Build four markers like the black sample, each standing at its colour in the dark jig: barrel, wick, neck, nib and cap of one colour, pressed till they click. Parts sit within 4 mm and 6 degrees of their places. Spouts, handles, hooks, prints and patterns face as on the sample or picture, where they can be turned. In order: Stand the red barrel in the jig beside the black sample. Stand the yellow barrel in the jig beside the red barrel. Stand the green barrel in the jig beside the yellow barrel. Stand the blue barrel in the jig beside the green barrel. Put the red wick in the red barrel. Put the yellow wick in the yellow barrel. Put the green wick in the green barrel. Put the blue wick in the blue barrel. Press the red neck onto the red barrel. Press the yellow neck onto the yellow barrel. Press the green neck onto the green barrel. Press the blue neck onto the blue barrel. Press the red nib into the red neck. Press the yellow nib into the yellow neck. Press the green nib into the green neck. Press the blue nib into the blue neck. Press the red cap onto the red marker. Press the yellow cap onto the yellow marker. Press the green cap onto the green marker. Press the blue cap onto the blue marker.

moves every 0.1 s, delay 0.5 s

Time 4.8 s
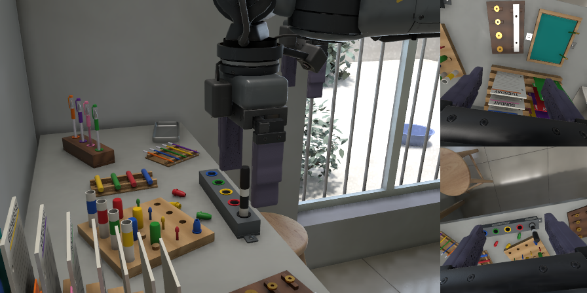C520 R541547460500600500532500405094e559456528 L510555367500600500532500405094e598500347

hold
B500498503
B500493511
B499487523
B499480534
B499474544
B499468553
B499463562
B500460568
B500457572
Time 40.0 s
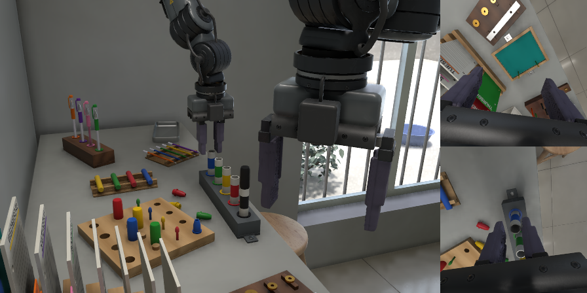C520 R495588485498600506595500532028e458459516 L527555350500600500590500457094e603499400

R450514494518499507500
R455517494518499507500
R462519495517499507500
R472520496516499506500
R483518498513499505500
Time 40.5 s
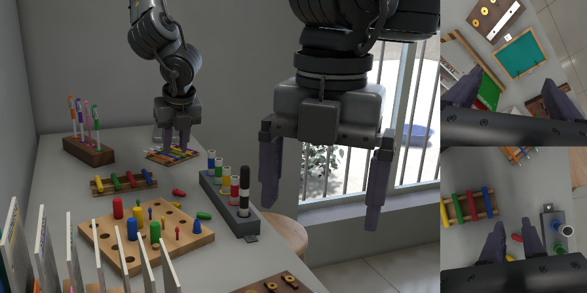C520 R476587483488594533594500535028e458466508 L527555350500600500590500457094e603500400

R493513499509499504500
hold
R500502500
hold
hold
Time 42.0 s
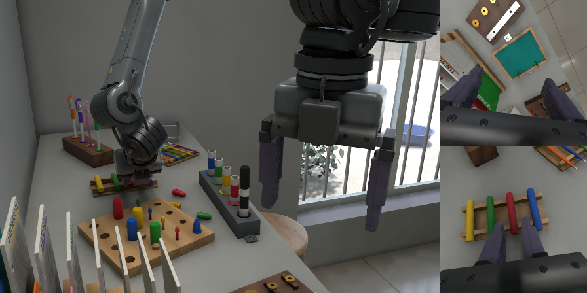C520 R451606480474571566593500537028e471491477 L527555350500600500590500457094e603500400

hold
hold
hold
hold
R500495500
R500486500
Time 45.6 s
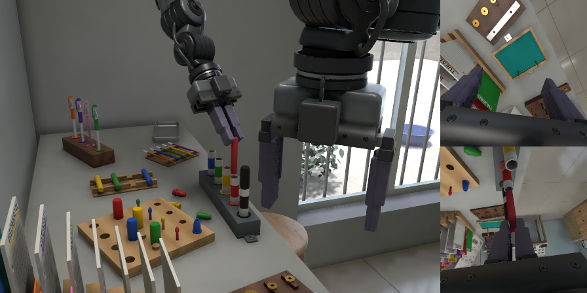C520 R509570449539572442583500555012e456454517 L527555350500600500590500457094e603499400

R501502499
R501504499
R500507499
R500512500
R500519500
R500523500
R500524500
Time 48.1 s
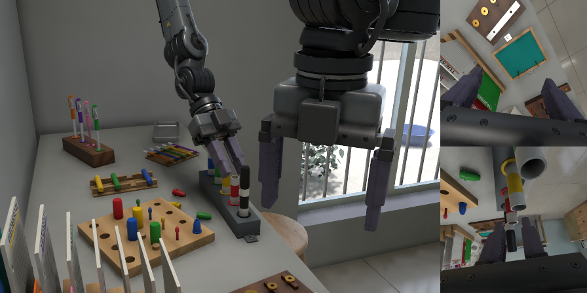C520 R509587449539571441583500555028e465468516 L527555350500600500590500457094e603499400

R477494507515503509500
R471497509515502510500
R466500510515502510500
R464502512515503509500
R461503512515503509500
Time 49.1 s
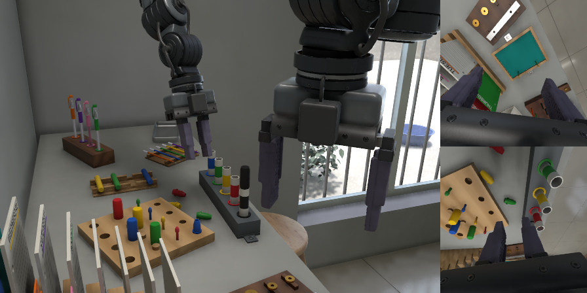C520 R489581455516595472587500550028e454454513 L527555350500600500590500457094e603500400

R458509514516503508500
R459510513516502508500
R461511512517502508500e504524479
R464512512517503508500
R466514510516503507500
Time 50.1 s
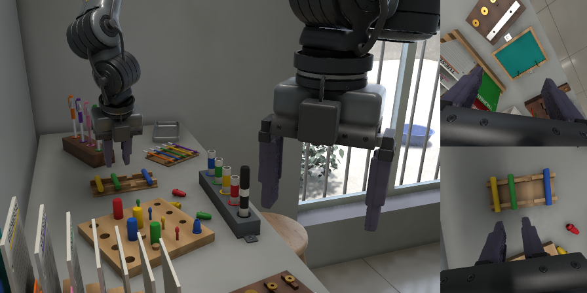C520 R446589469486595529591501542028e453466499 L527555350500600500590500457094e603500400

R499508500
hold
hold
hold
hold
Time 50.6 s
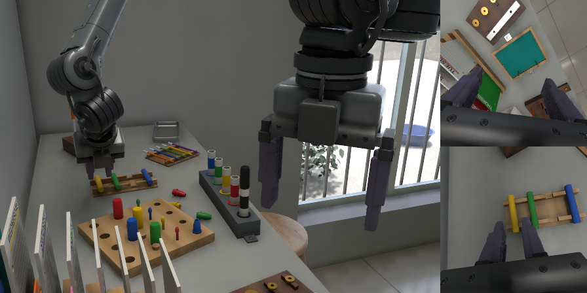C520 R434598473478581555593500538028e460481482 L527555350500600500590500457094e603500400

hold
R500510501
R501519501
R501518500
R500512500
hold
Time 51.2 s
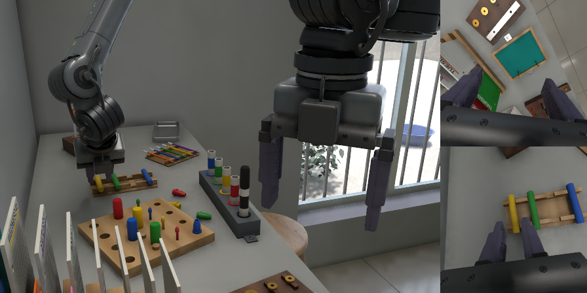C520 R434599473477579557593500538028e462483478 L527555350500600500590500457094e603500400

hold
R500500500
R500500500501500500480
hold
hold
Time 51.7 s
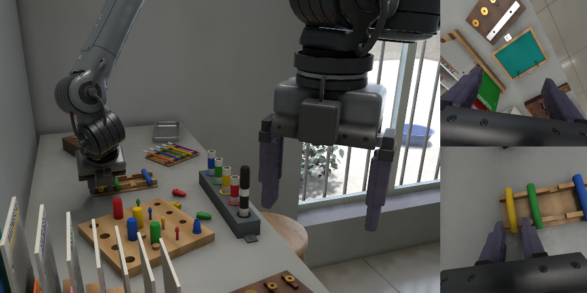C520 R434607473477579557593500537028e466487473 L527555350500600500590500457094e603500400

hold
hold
hold
R500499500
R500491500
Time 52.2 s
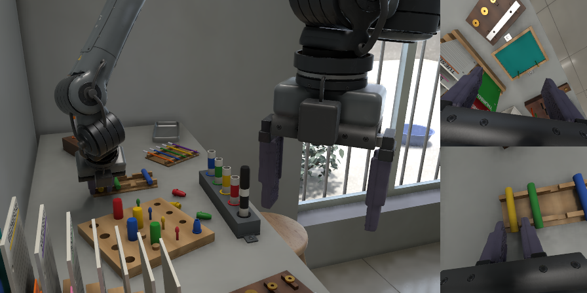C520 R434607473477579557593500537018e466487472 L527555350500600500590500457094e603500400

R501482501499500500500
R502478501493499498500
R506477500487498494500
R513478499484498492500
R519480497483498492500
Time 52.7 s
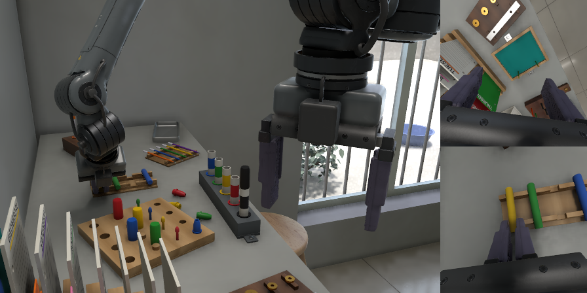C520 R434606473477579557593500538012e466487472 L527555350500600500590500457094e603500400

R525482495483498492500
R528483495483498492500
R531484494483497492500
R533485494483497491500
R536485494483498491500
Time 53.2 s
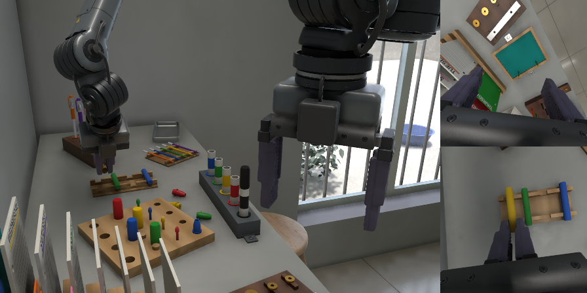C520 R438594472482590540591500540012e457475491 L527555350500600500590500457094e603500400

R537485494483498491500
R539485493483498491500
R539485493483498491500
R539485493483498491500
R539484494483497491500
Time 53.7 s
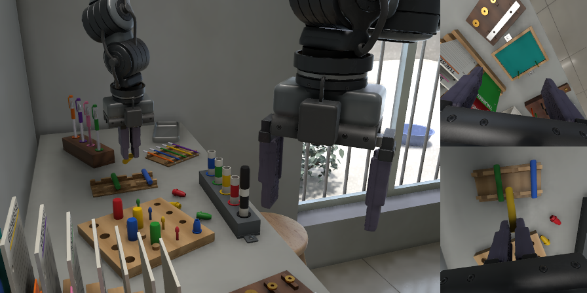C520 R453586470493599513590500544012e450455506 L527555350500600500590500457094e603500400

R539485493483497491500
R538486494483498491500
R537487494484498490500
R535488495484498490500
R531491494484498490500
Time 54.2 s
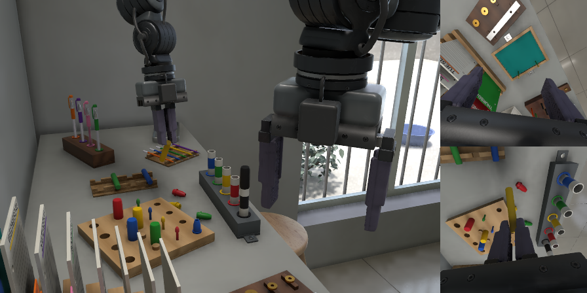C520 R476576466512597479588500548012e447442510 L527555350500600500590500457094e603500400

R527495496484498491500
R521499497486498491500
R515502498488498492500
R508505498490498494500
R504506499492499495500
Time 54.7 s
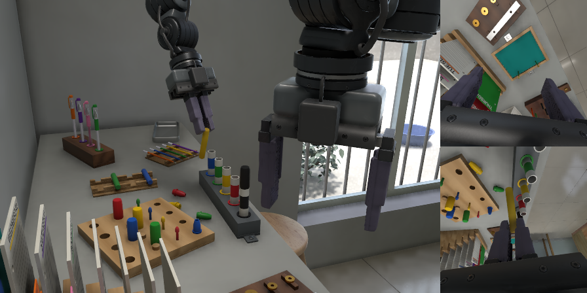C520 R496569463530582452585500552012e449442513 L527555350500600500590500457094e603500400

R501504500496499497500
R500502500
R500501500500500500500
hold
hold
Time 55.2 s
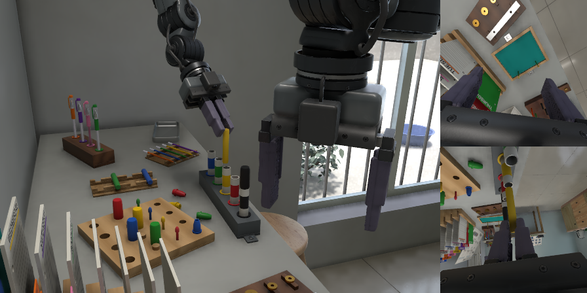C520 R505569461542565437583500555012e455450518 L527555350500600500590500457094e603500400

R499501499
R499502498501500500500
R500505499
R500509500
R501515500
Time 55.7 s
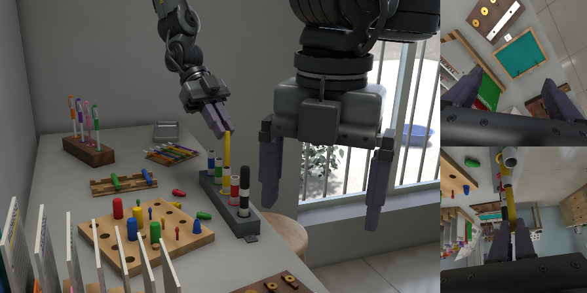C520 R505570461544561434583500556012e457453519 L527555350500600500590500457094e603500400

R500521500
R500523500
R500523500
R500519500
R500514500
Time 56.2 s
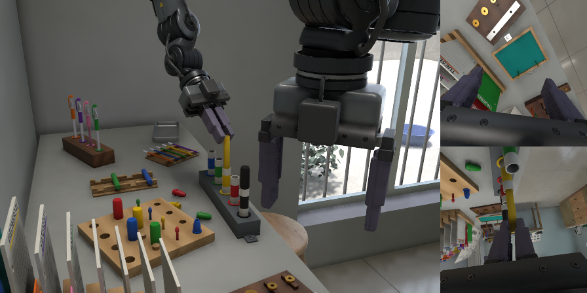C520 R505574461544562435583500556012e458455519 L527555350500600500590500457094e603500400

R500508500
R500502500
hold
hold
R500500500500500500516
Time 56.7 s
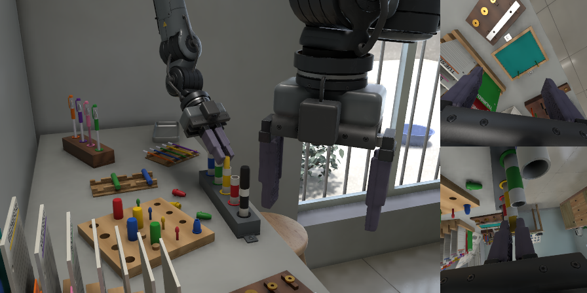C520 R505584461544562435583500556012e464464518 L527555350500600500590500457094e603500400

hold
hold
hold
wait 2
R500499500
R499492500502501502500
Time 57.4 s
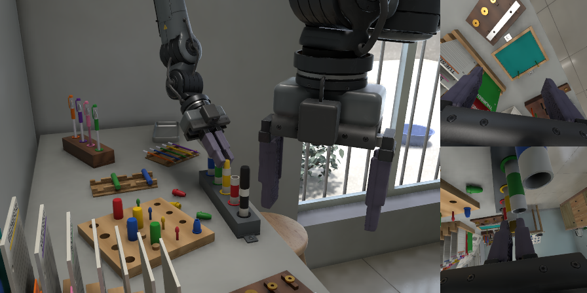C520 R505586461544562435583500556012e465466518 L527555350500600500590500457094e603500400

R497486501506501504500
R491488502510502507500
R485493503514502509500
R481497505516502510500
R475500506516503510500
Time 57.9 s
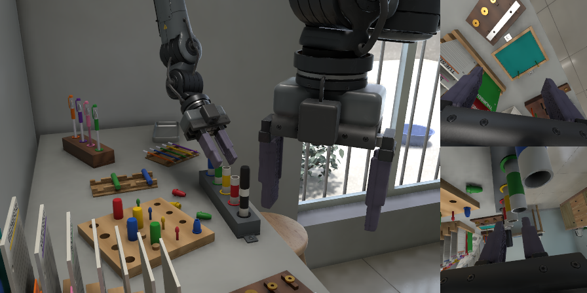C520 R505586461543563435583500555028e465466518 L527555350500600500590500457094e603500400

R472502506516503510500
R470503507517502510500
R468504507517502509500
R467505508517502509500
R466506508517503509500
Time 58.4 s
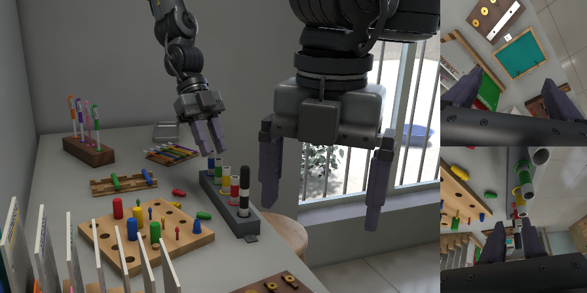C520 R498581463530582451585500552028e457455517 L527555350500600500590500457094e603500400

R466506509517503509500
R465507509517502509500
R465508508517502509500
R466508509517502509500
R466509509518502509500
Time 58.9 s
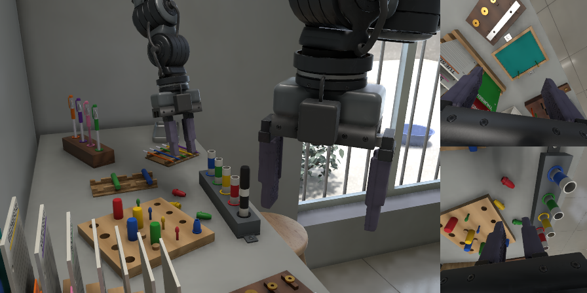C520 R480583467512597479588500548028e451449513 L527555350500600500590500457094e603500400

R468510508518502508500
R470511507517503508500
R472512507518503508500
R476514506518502508500
R482515504516502507500
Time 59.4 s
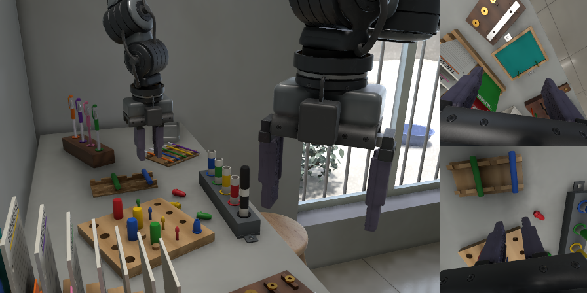C520 R461587472495599510590500544028e451454508 L527555350500600500590500457094e603500400

R488515504515502506500
R493514502512501505500
R498512500509501504500
R500507501506501503500
hold
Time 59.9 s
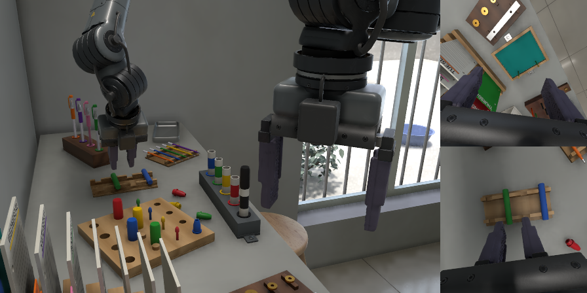C520 R446594476482589542592500540028e456472497 L527555350500600500590500457094e603500400

hold
R500510501
R500519501
R501519500
R499512499
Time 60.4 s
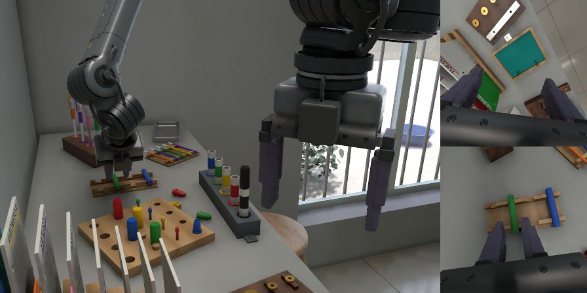C520 R443599476477579557593500538028e463484483 L527555350500600500590500457094e603500400

R499506500
hold
R501500500
R500500500500501500480
R500500500
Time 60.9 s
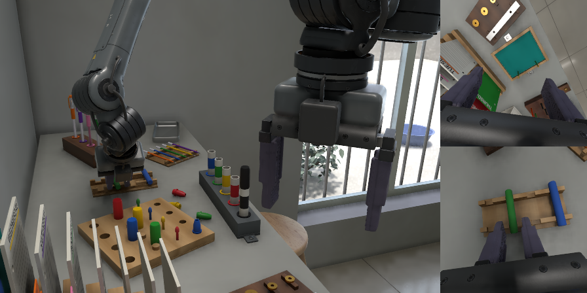C520 R443606477477579557593500537028e466487480 L527555350500600500590500457094e603500400

hold
hold
hold
hold
R500498500
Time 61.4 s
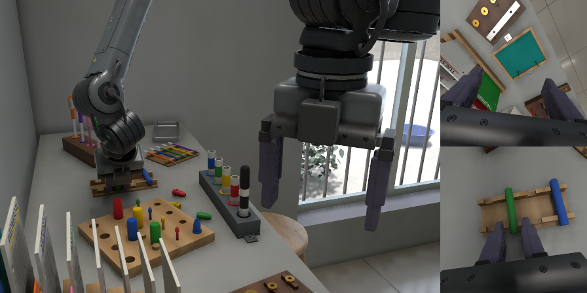C520 R443607477477579558593500537027e467488478 L527555350500600500590500457094e603500400

R500490500
R500481500498499499500
R501475501493499497500
R504473501487499495500e475465537
R509473501484498493500
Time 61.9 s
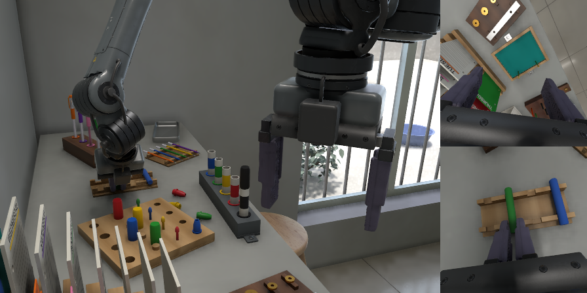C520 R443607477477579558593500537012e467488478 L527555350500600500590500457094e603500400

R514474500483498492500
R519476499483498492500
R522478498483497492500
R525481498483497491500
R528483498483498491500
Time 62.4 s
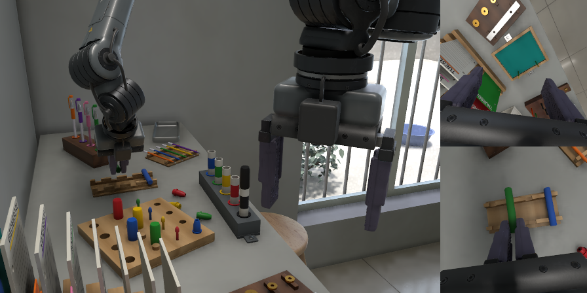C520 R444595477480587546592501539012e459478490 L527555350500600500590500457094e603499400

R530484498483498491500
R532485498483497491500
R532487498482497492500
R533488498482498491500
R533488497483498491500
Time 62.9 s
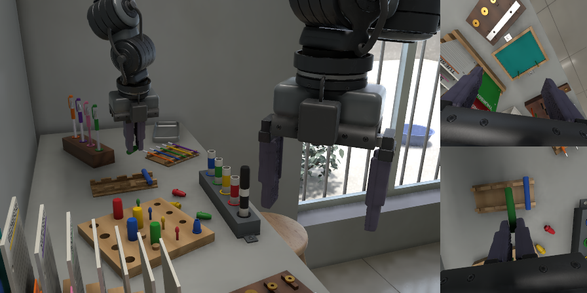C520 R454584476491598519590500543012e449453506 L527555350500600500590500457094e603499400

R533489497483497491500
R533490498483497491500
R532491499484498491500
R530493499484498491500
R528494499484497491500
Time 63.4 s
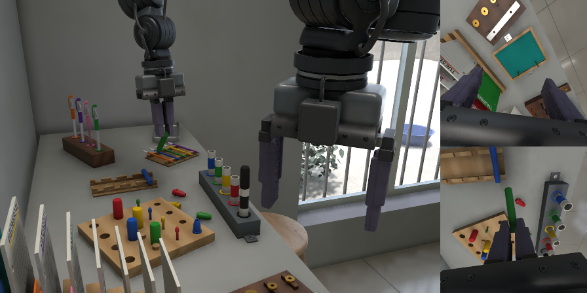C520 R473575475509598485588500547012e446438509 L527555350500600500590500457094e603499400

R526496498484497490500
R522498499484498490500
R517499499486498491500
R512501499488498492500
R506503499490499494500
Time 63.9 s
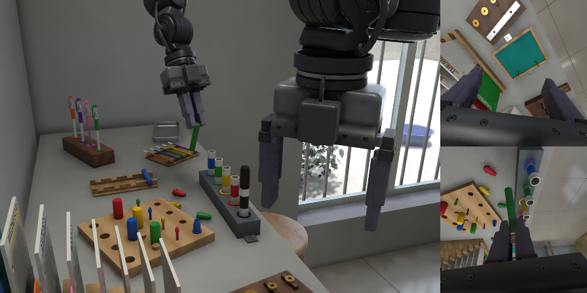C520 R491570474526586457586500551012e448438512 L527555350500600500590500457094e603499400

R503504500492499495500
hold
R500501500499500499500
R500500500
hold
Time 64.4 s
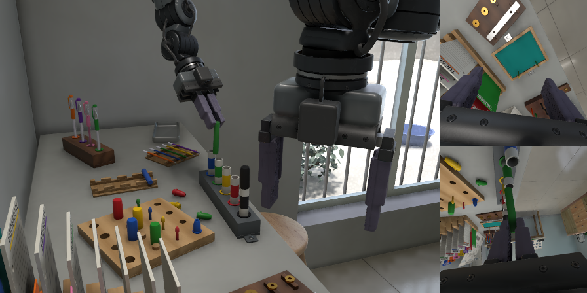C520 R500570473541566438584500555012e454447518 L527555350500600500590500457094e603499400

hold
R500501500
R501503499
R501506499
R500509500
R500515500
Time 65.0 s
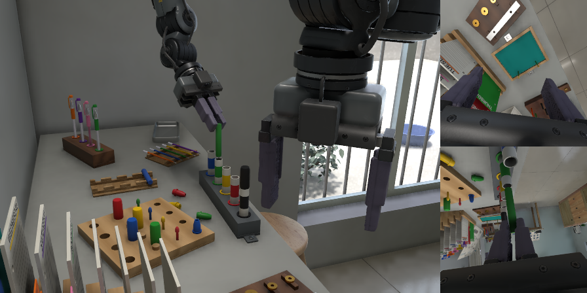C520 R501570473544561434583500555012e456450519 L527555350500600500590500457094e603499400

R500521499
R500523499
R500522500
R500519501
R500514500
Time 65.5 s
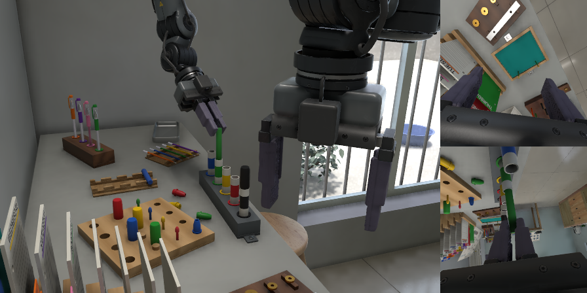C520 R501574473544561434583500555012e458453520 L527555350500600500590500457094e603499400

R500507500
hold
hold
hold
R500500500500500500516
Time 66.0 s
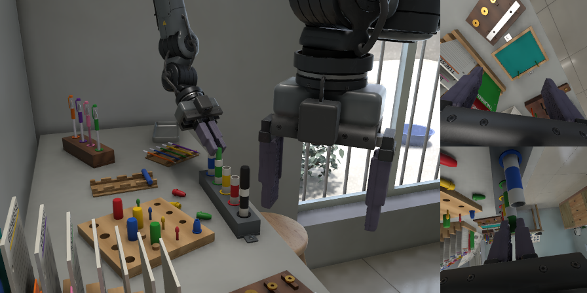C520 R501585473544561434583500555012e464462520 L527555350500600500590500457094e603499400

hold
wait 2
R500499500
R499492500503500502500
R498486501506501504500
R494489502510502507500
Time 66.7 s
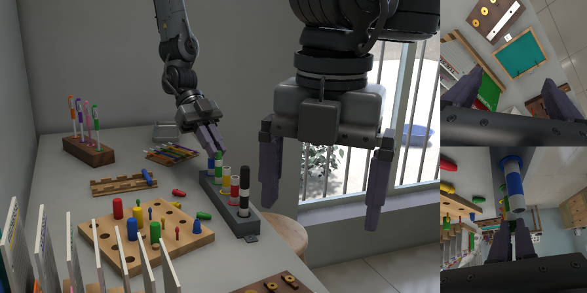C520 R501586473544562434583500555012e465464519 L527555350500600500590500457094e603499400

R490495502514503509500
R487498502516503510500
R484501503516502510500
R482503504516502510500
R480504505517503510500
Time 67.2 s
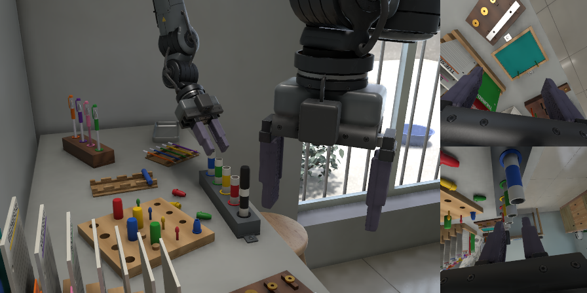C520 R501584473542564436583500555028e462459520 L527555350500600500590500457094e603499400

R479505505517503509500
R478505505517502509500
R477506505517502509500
R477507505517502509500
R478507506517502509500
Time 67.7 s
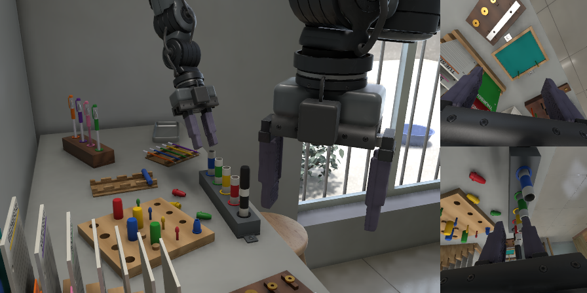C520 R493582475525587458586500551028e454450517 L527555350500600500590500457094e603499400

R477507506517502509500
R478508506518503509500
R478508505518503509500
R479509505517502508500
R480510506518502508500
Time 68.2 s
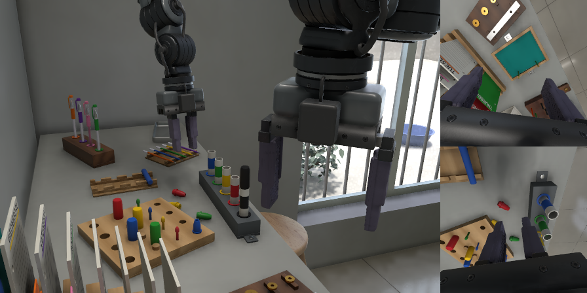C520 R481585478507599487588500547028e451449513 L527555350500600500590500457094e603499400

R482512506518503508500
R485513504518503508500
R488513503517502507500
R492514502515502506500
R496513502512502505500
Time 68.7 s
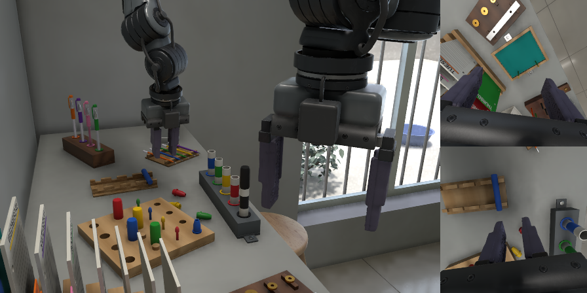C520 R469589481491598520590500543028e453459508 L527555350500600500590500457094e603499400

R499511501509501504500
R500507500505500502500
R500502500502500501500
hold
hold
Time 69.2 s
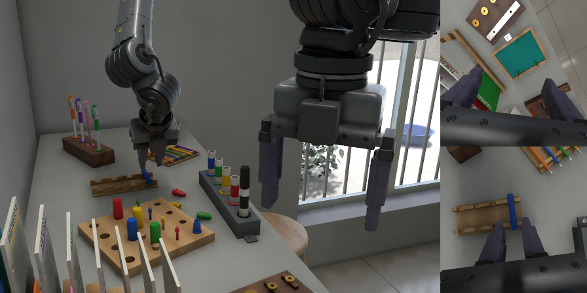C520 R461596483480584549592500539028e463478497 L527555350500600500590500457094e603499400

R500510500
R499519500
R500518500500501500500
R500512500
R500506500
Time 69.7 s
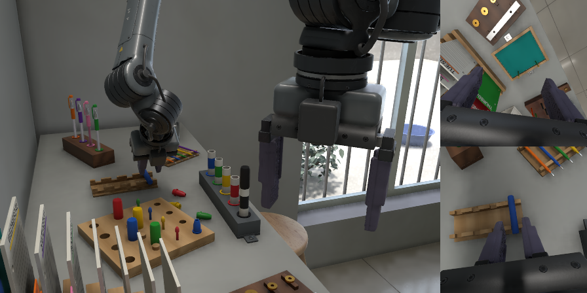C520 R460599484477579557593500538028e467484491 L527555350500600500590500457094e603499400

hold
hold
R500500500500500500480
hold
R500500500
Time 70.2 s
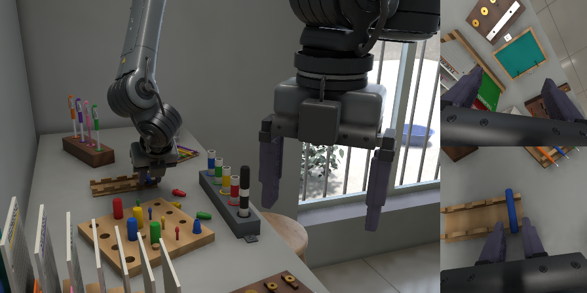C520 R460606484477579557593500537028e469488487 L527555350500600500590500457094e603499400

hold
hold
hold
R500499500
R500491500
R500481500499499500500
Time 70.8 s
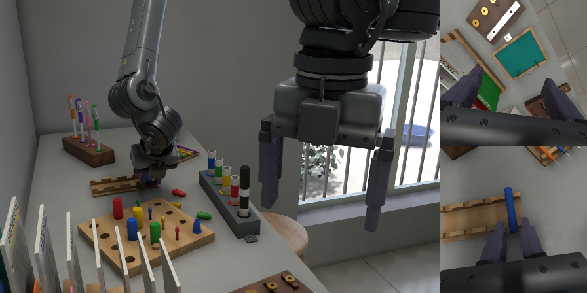C520 R460607483477579557593500537018e470488487 L527555350500600500590500457094e603499400

R501474501494496497500
R502471501489493495500
R505473502487492493500
R510476501486492492500
R513479500485492492500
R513482500485492491500
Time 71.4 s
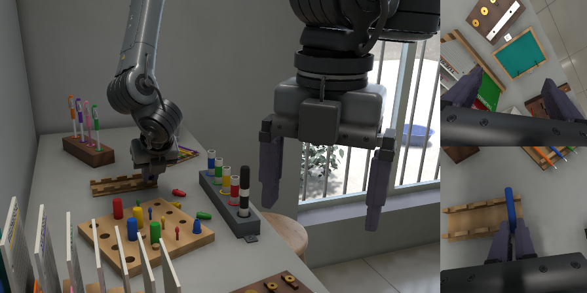C520 R460604483477579557593500537012e468486490 L527555350500600500590500457094e603499400

R514484500485492490500
R515485500486492490500
R517487501486492490500
R517488501486492489500
R517488501486492489500
